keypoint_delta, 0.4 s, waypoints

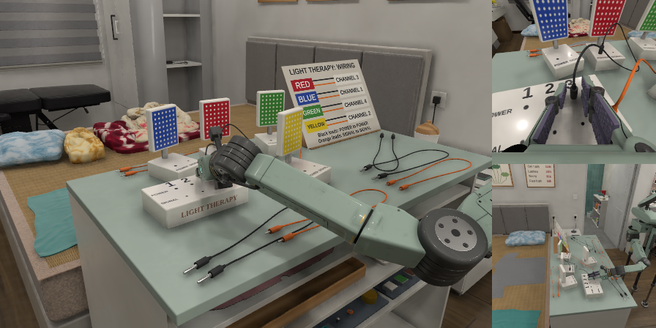R -91 354 865, -32 44 84, 93 -2 36, 26. Base. Camera 1272, 0 36 93, 100 -1 0

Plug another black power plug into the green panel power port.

R506487479502502501503501500
